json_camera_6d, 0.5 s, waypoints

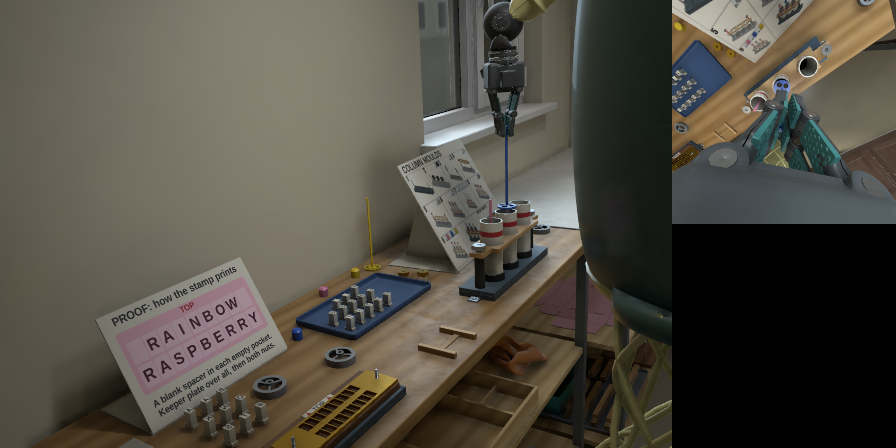R 385 -219 1419, 9 96 27, 100 -8 -3, 5. Camera 558, -8 -96 -27
{"arm": {"position": [0.385, -0.219, 1.419], "rotation": [0.003, -0.269, 0.963, 0.996, -0.081, -0.025], "gripper": 0.005}}

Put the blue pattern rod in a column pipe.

{"arm": {"position": [0.391, -0.125, 1.446], "rotation": [0.002, -0.274, 0.962, 0.996, -0.082, -0.025], "gripper": 0.000}}
